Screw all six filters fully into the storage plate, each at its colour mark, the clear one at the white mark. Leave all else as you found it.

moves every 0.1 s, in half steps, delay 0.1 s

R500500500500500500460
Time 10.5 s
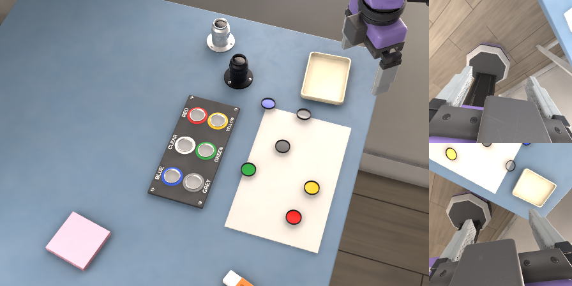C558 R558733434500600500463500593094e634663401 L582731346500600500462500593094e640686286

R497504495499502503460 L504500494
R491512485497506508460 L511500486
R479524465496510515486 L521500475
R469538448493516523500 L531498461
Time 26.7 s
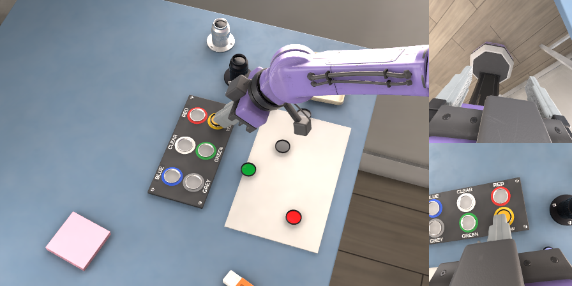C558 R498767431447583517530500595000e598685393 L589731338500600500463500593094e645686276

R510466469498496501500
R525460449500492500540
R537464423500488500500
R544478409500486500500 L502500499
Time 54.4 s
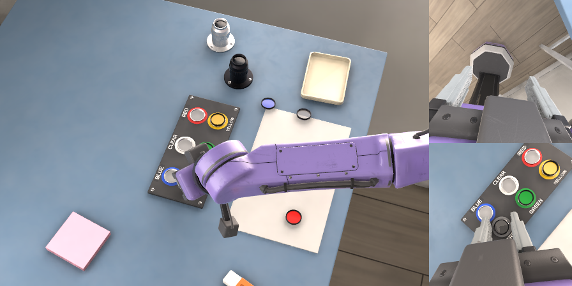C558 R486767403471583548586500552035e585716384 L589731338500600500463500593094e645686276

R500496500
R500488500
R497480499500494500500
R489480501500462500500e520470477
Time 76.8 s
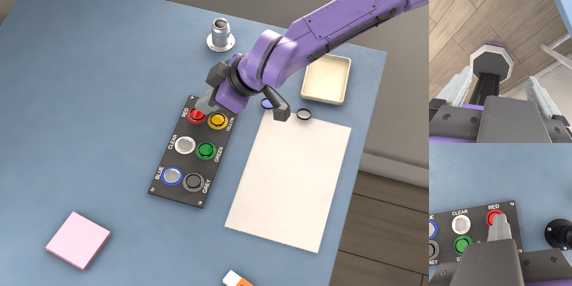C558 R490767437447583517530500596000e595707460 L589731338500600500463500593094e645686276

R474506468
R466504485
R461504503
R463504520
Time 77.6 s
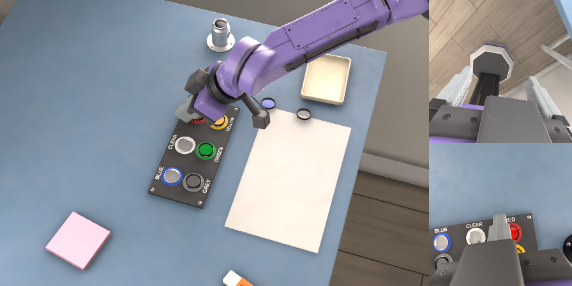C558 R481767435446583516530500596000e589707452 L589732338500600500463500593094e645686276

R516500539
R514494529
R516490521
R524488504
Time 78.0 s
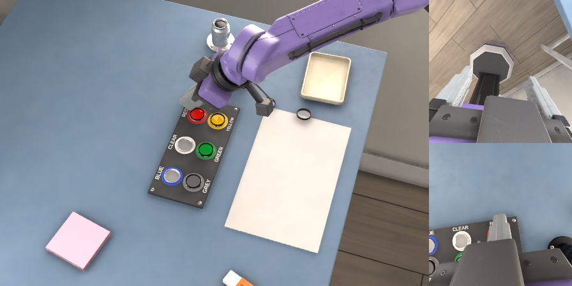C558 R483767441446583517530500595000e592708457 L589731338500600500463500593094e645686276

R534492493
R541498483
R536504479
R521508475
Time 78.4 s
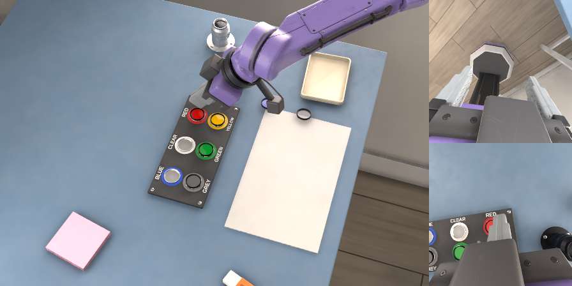C558 R488766440447583517530500595000e595707460 L589731338500600500463500593094e645686276

R509512476
R496512478
R491510480
R492506482
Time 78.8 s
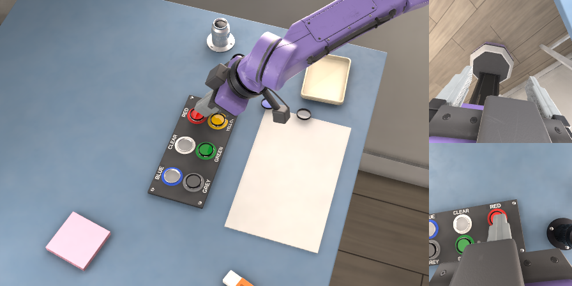C558 R490767437447583517530499595000e595706460 L589731338500600500463500593094e645686276

R491506480
R492506488
hold
hold
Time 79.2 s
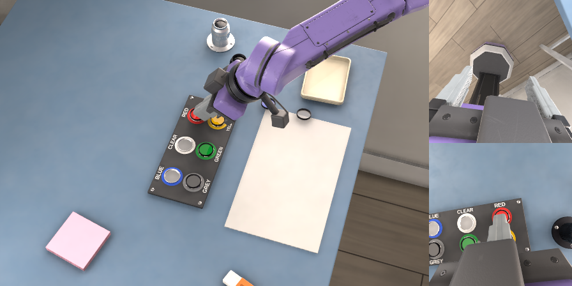C558 R489767435447583518530499595000e594706458 L589731338500600500463500593094e645686276

R494506496
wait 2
R501494497498498501500
R511482499498496501500e515504522
R539470504500488500500e537510551
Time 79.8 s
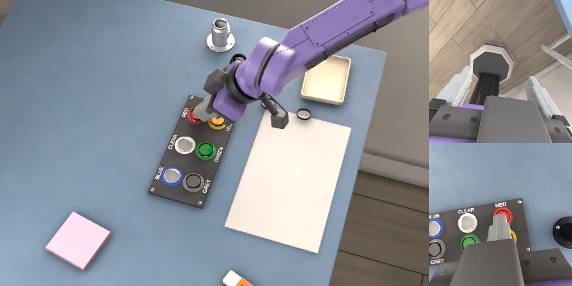C558 R489767434447583517530499595000e594706458 L589731338500600500463500593094e645686276

R575462505500478500540
R609468507500468500500e586566608
R630478504497460499500e597628618
R641490498499456498500e597686603 L500500500
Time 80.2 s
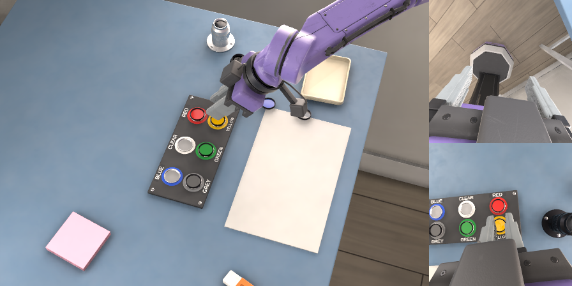C558 R498762435445583512521500598034e602709469 L589731338500600500463500593094e645686276

R643496499500456500500e594706573
R635502501501458502500e590684542
R623506509503464501500
R597510514502474499500
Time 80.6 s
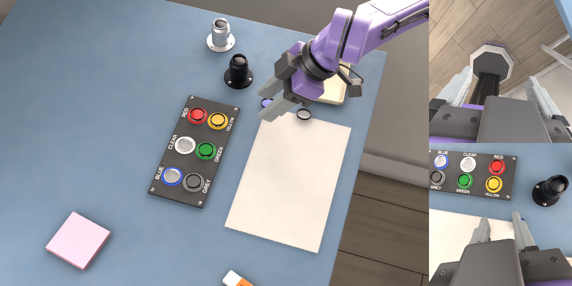C558 R520761435444583497496501600040e617739483 L589731338500600500463500593094e645686276

R571516511502482499500
R542516505501488497500
hold
R509504500
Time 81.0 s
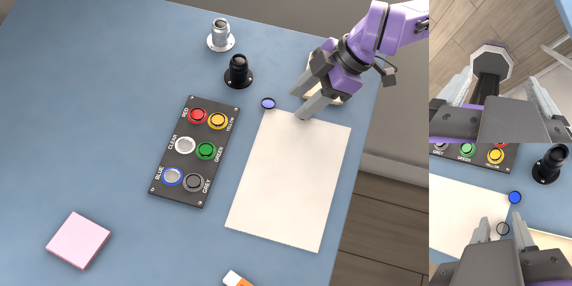C558 R534763437444582491484500599040e627754484 L589731338500600500463500593094e645686276

hold
hold
hold
hold
Re505482506
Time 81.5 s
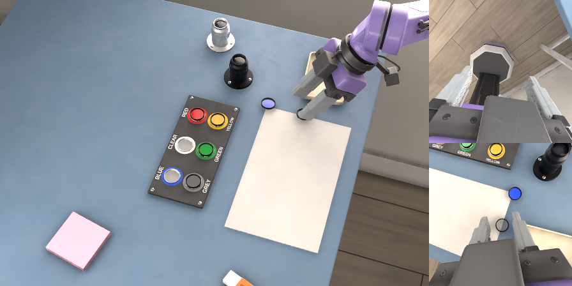C558 R535763437445583490482500598040e628754484 L589731338500600500463500593094e645686276

Re510468511
Re510458513
Re513458514
Re510458511
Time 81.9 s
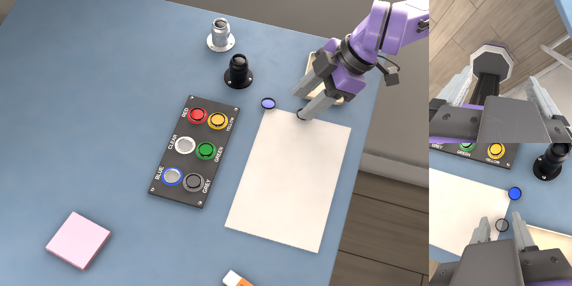C558 R535763437445583490482500598040e629751485 L589731338500600500463500593094e645686276

Re509462509
Re508464507
Re511464508
hold
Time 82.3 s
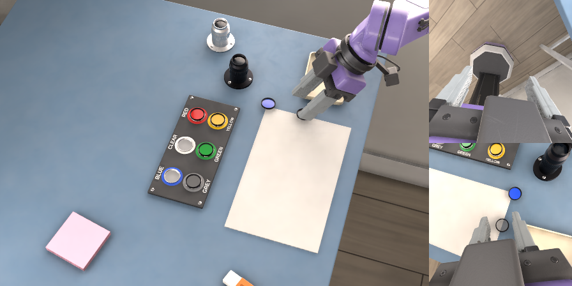C558 R535763437445583490482500598040e631744487 L589731338500600500463500593094e645686276

hold
hold
hold
hold
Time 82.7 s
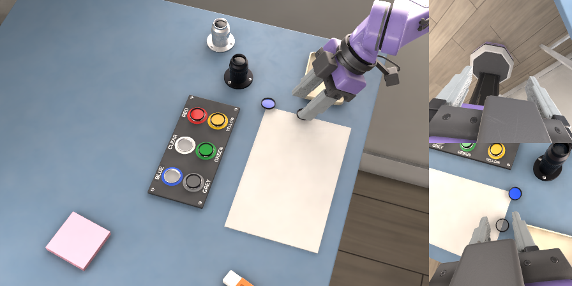C558 R535763437445583490482500598040e631741488 L589731338500600500463500593094e645686276

R500506500489500505500
R498512501479502507500
R498518501476502509500
R498520501479502507500
R500518500486500504500
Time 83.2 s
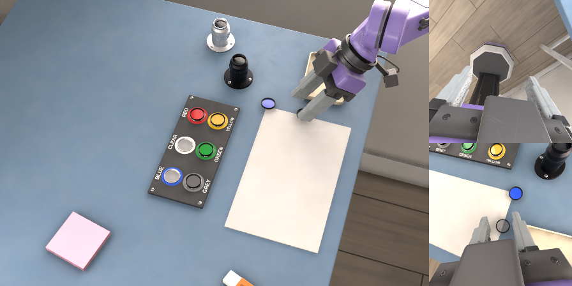C558 R534765437443580484483508598040e635743488 L589731338500600500463500593094e645686276

R500516500
R500510500
hold
R502504499
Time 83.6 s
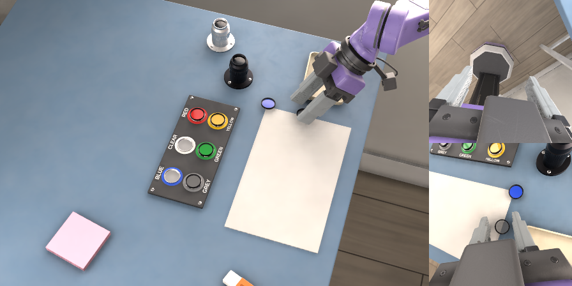C558 R534768437441578479483513598040e638745488 L589731338500600500463500593094e645686276

R502502499
R502500499500500500482
R500500500
hold
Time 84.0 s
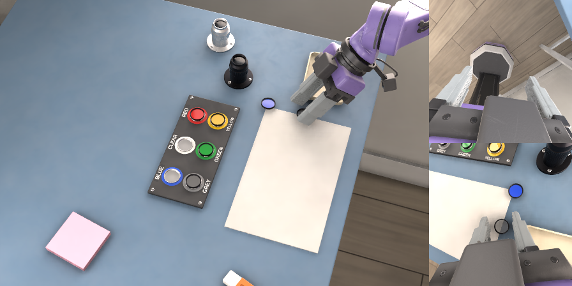C558 R534768437441578479483513598035e638745488 L589731338500600500463500593094e645686276

hold
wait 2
R494486496515500504500
R481474491527500505500
R454464482526498503500
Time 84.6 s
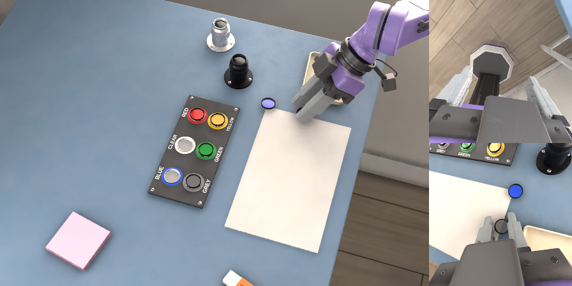C558 R534768437441578480483512598026e637745488 L589731338500600500463500593094e645686276

R426462473
R396468467508496498500
R378476462503496496500
R368484458503494496500
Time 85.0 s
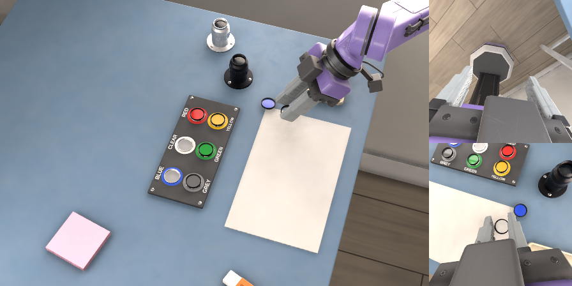C558 R525763433441580488481500598026e625738486 L589731338500600500463500593094e645686276

R365492457501494497500
R363498456501494497500
R363502458501496497500e391454412
R373508460501496497500
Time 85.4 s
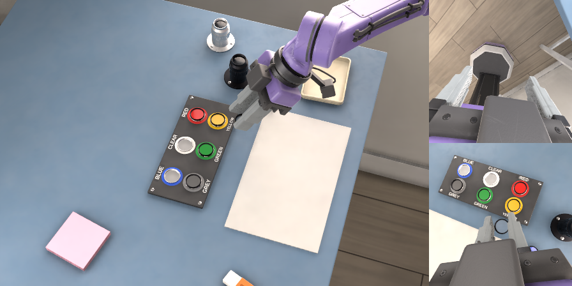C558 R503761427444582487478500598026e606727477 L589731338500600500463500593094e645686276

R388512464501496497500
R416516471
R441514481500498500500
R466510489
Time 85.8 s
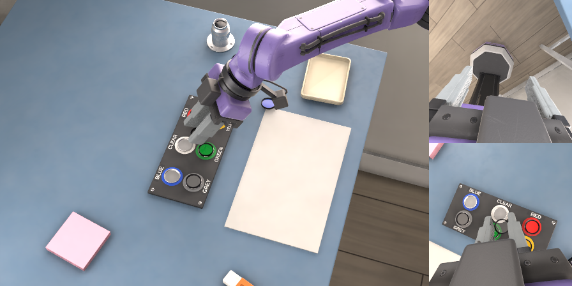C558 R485763421446583487476500597026e591722462 L589732338500600500463500593094e645686276

R483506497
hold
hold
hold
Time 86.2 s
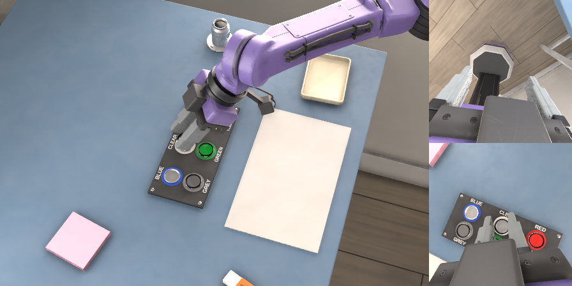C558 R480764419446583486475500597026e588722458 L589731338500600500463500593094e645686276

R500506500499500503500
R502512499500500504500
R502514499
R500514500499500503500
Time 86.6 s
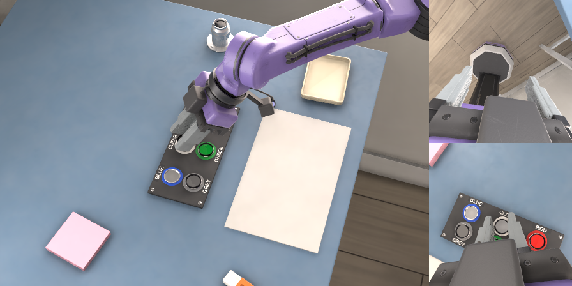C558 R480765419445582486475500597026e588723458 L589731338500600500463500593094e645686276

R500510500
R500508500
hold
R500504500
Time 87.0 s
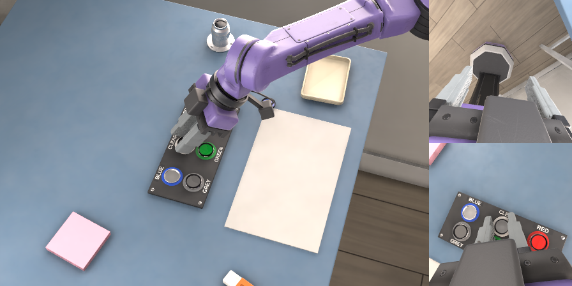C558 R480767419444582486475500597026e589723459 L589731338500600500463500593094e645686276

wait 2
R501504502500514500500
R499504503500532500500
R500504504502556499500e489492481
R501504506501578497500
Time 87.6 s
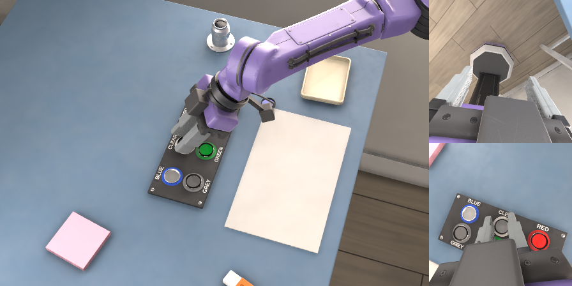C558 R480767419443581489481500598026e589723459 L589731338500600500463500593094e645686276

R502504508499600498500
R502504510500616500500
R504504509501620502500
R506504508501614502500
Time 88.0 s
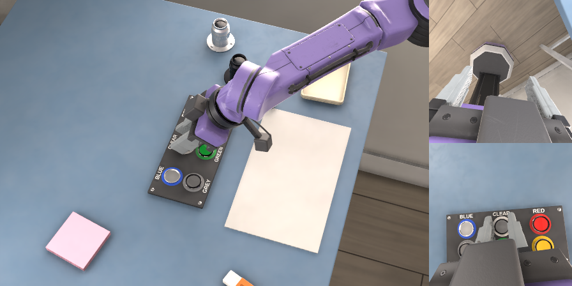C558 R480767421446582517530500595026e584719451 L589731338500600500463500593094e645686276

R505502506501594502500e464504389
R504502505501572502500
R504502503501546502500
R503500501501526502510
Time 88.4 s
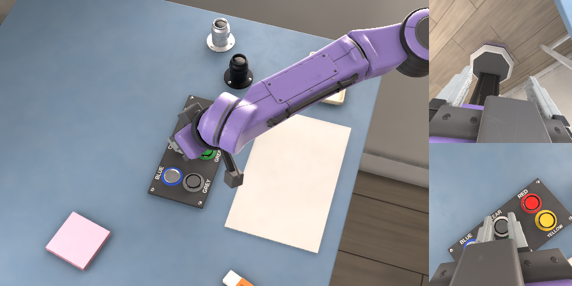C558 R481767422463582544576499565026e578718433 L589732338500600500463500593094e645686276

R501500502499512503509
hold
hold
R500496500500500500500
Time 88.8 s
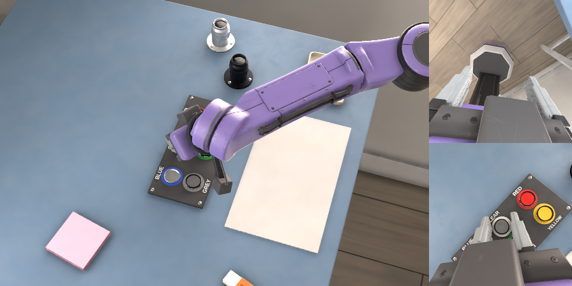C558 R481767422468582548583500556035e577719428 L589731338500600500463500593094e645686276

R500488500499500498500
R497480499496494497500
R489480501496466497500
R479488503496434497465
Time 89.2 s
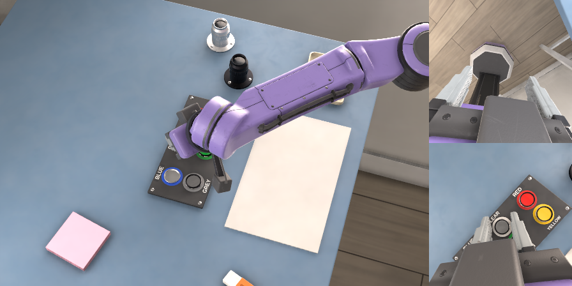C558 R481766422468582547582500557035e577719428 L589731338500600500463500593094e645686276

R472496502499408498500e529502599
R470502503500398500500
R478508499501418502500
R488514499501444502500
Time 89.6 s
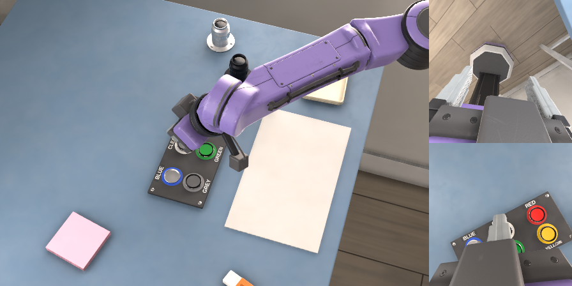C558 R478765422453583529553499585000e580718440 L589731338500600500463500593094e645686276

R501514502
R511512508
R517508517
R520504524
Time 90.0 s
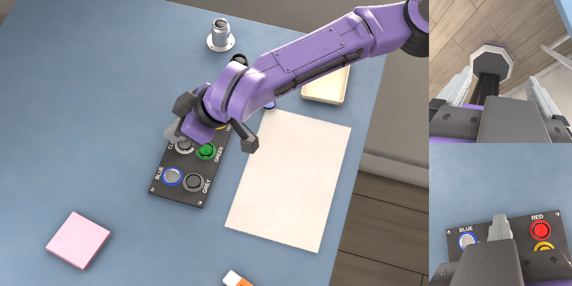C558 R477767422447583518531499595000e582720447 L589731338500600500463500593094e645686276

R528504518
R536502507499498498500
R539504493
R535504481
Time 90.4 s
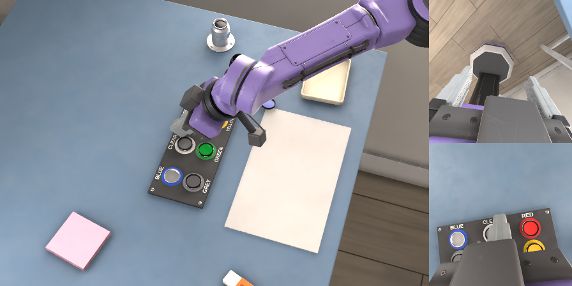C558 R480767426446582518531500595000e585720453 L589731338500600500463500593094e645686276

R520504473499500498500
R510504469 L499500498
R498504468
R493506470
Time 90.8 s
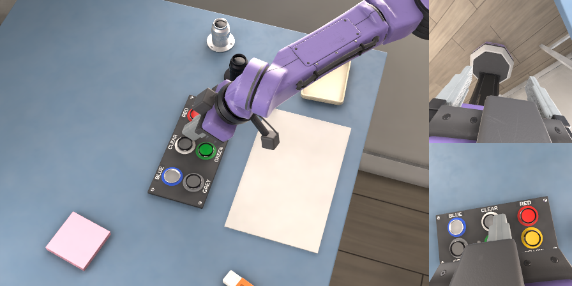C558 R485767424447583517530499595000e587719455 L589731338500600500463500593094e645686276

R488506475
R491506480
R492506488
hold
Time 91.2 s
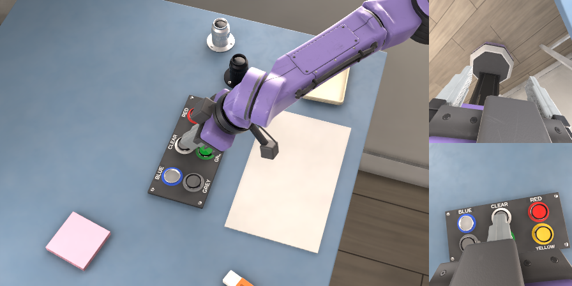C558 R484767419447583517530500595000e585718452 L589731338500600500463500593094e645686276

hold
hold
hold
R495506494
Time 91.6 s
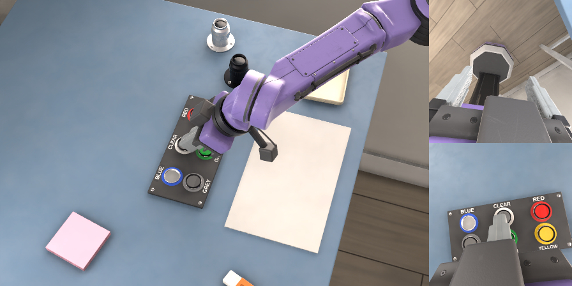C558 R484767418447583517530500595000e585718452 L589731338500600500463500593094e645686276

R491504486e492508488
R479504483
R469502486
R459504497
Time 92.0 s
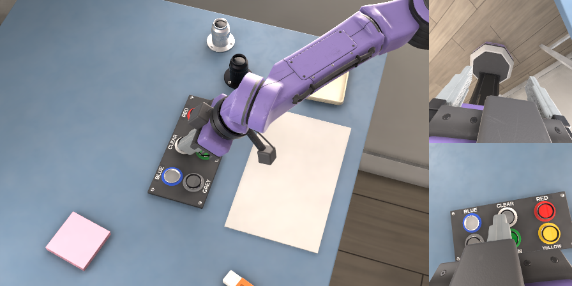C558 R483767416447583517530500595000e584719450 L589731338500600500463500593094e645686276

R459506512
R470506530
R485506540
R500504548 L501500502
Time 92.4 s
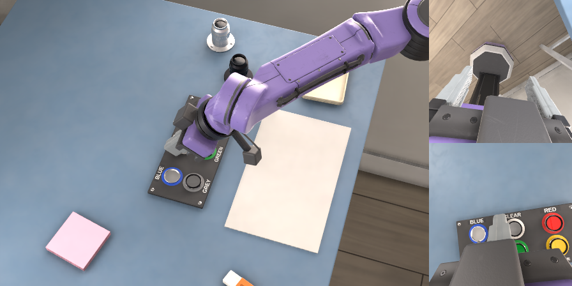C558 R477767417447583516529500596000e581720445 L589731338500600500463500593094e645686276

R510504550
R523504544
R532504531
R539504513
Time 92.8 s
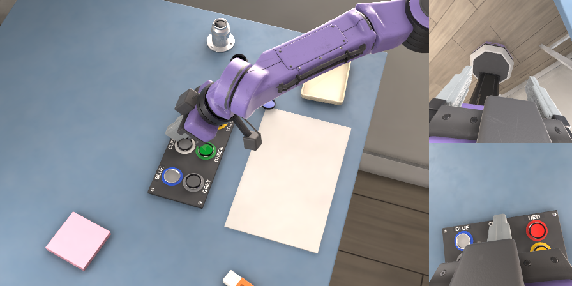C558 R478767425446582517530500595000e583720449 L589732338500600500463500593094e645686276

R542504496
R535504479
R521504464 L499500498
R506504455
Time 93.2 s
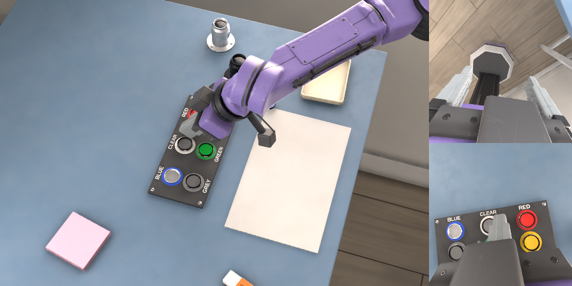C558 R484767425446583517530500595000e587719455 L589731338500600500463500593094e645686276

R493504448e483502473
R481504449
R472506460
R467504480
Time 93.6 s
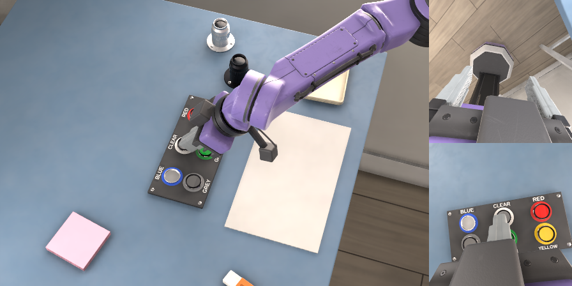C558 R483767417447583517530499595000e585719452 L589731338500600500462500593094e645686276

R462504498
R463504515
R470504530
R486504542
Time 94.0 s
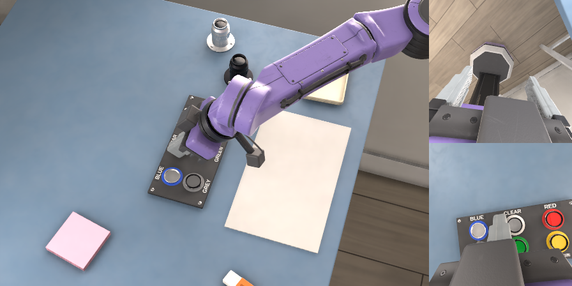C558 R478767415447583516530500595000e582719446 L589731338500600500463500593094e645686276

R500504548
R510504550
R515502542
R514496531
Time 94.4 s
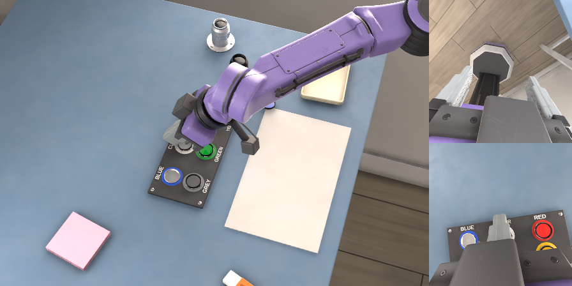C558 R476767422446583517530500595000e582720447 L589732338500600500463500593094e645686276

R514490520
R522486510
R531488496
R538496487
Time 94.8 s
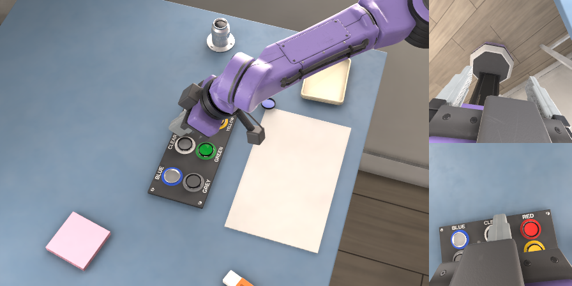C558 R479766426447583517530500595000e585719451 L589731338500600500463500593094e645686276

R539502480
R527508477e509506514 L500500500
R512510474
R498512477
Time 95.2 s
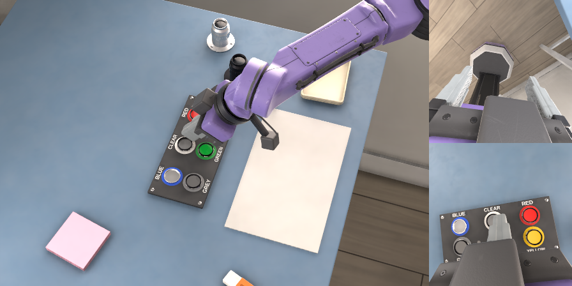C558 R485766423447583517530500595000e587719455 L589731338500600500463500593094e645686276

R493512479
R492508482
R491508480
hold
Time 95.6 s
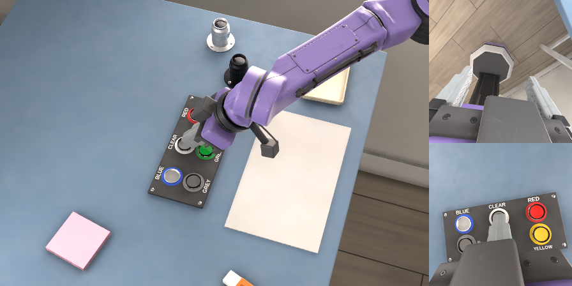C558 R484767420447583517530499595000e586719453 L589731338500600500463500593094e645686276

hold
hold
R495506498
hold
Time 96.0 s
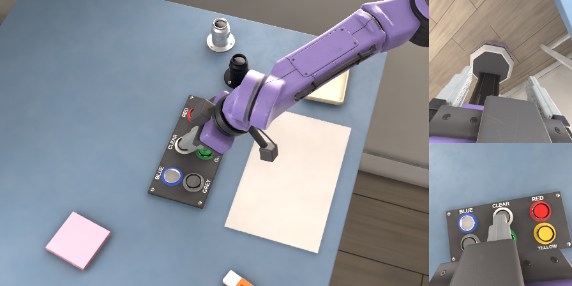C558 R484767418447583517530499595000e585719452 L589731338500600500463500593094e645686276

hold
R501492502498498501500
R511480510498496501500
R534468526498488501500
R562462544500482500540
R588468561500474500500 L503498501
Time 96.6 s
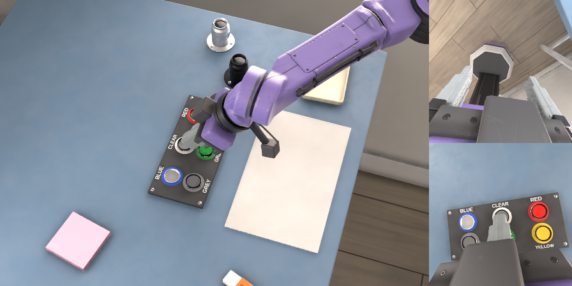C558 R485765419447583516528500596000e587719455 L588732338500600500463500593094e645686276

R602478572500470500500
R609490577500466500500
R611498578500466500500
R605506570499470498500
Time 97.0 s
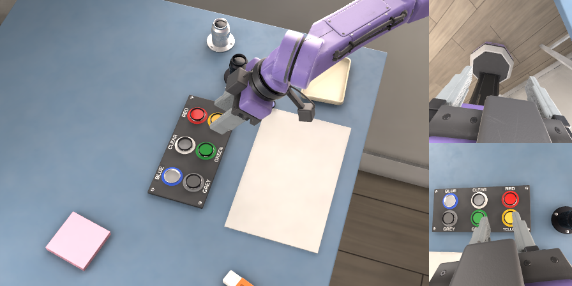C558 R500761430444583507513500599040e600723472 L589731338500600500463500593094e645686276

R592510561499474498500 L502500499
R570516547501480497500
R549518534501484497500
R529514520
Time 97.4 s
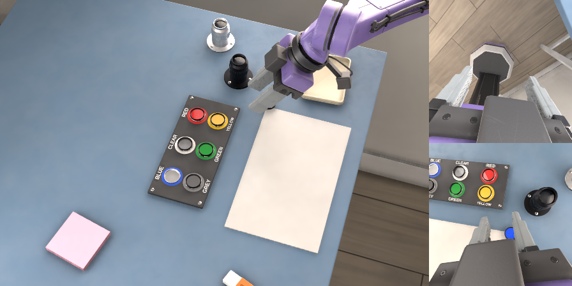C558 R515762440444583498498500600040e617734483 L589731338500600500463500593094e645686276

hold
hold
hold
hold
